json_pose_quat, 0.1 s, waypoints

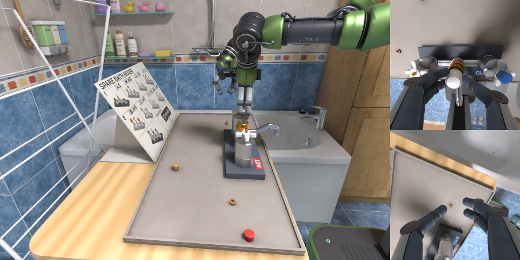R 660 -309 143, 0 0 -100, -88 -47 0, 29, tips 0 -24 146, 12 23 147, -12 23 146. L 610 -8 156, 1 10 -99, -11 -99 -10, 20, tips 0 19 144, 12 -18 146, -12 -18 146. Base. Camera 686 650 406, 11 -90 -43, -99 -11 -3
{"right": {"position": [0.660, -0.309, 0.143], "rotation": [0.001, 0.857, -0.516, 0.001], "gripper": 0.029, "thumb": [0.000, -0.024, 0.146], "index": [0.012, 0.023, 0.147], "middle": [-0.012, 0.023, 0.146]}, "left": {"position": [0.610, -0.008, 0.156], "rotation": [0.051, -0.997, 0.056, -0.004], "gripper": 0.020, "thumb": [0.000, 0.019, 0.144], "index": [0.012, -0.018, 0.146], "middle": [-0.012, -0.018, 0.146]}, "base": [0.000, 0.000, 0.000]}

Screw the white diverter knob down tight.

{"right": {"position": [0.660, -0.308, 0.143]}, "left": {"position": [0.610, -0.007, 0.157], "rotation": [0.040, -0.863, 0.503, -0.022], "gripper": 0.005, "thumb": [0.000, -0.005, 0.133], "index": [0.012, 0.000, 0.139], "middle": [-0.012, -0.001, 0.139]}}
